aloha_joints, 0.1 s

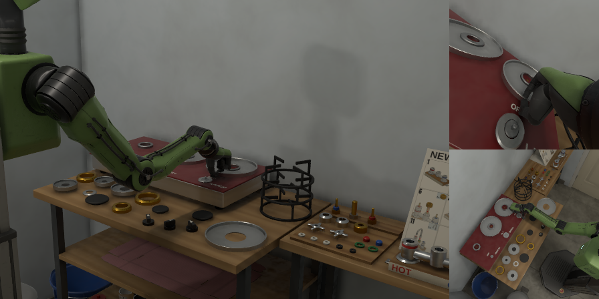R joints 37 -6 66 -54 -5, 718 -89 878, 20 4 -98, 97 11 20, 0, tips 17 38 107, 19 52 108, 6 45 62, -10 43 56. Torso joints 726. Base. Camera -723 -1276 1559, 74 60 -30, 63 -77 2
[0.642, -0.097, 1.145, -0.944, -0.083, 0.00, 0.017, 0.038, 0.107, 0.019, 0.052, 0.108, 0.006, 0.045, 0.062, -0.010, 0.043, 0.056, 0.726, 0.000, 0.000, 0.000]

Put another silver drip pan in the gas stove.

[0.639, -0.096, 1.147, -0.944, -0.083, 0.01, 0.017, 0.036, 0.107, 0.019, 0.054, 0.108, 0.006, 0.044, 0.063, -0.010, 0.043, 0.056, 0.726, 0.000, 0.000, 0.000]
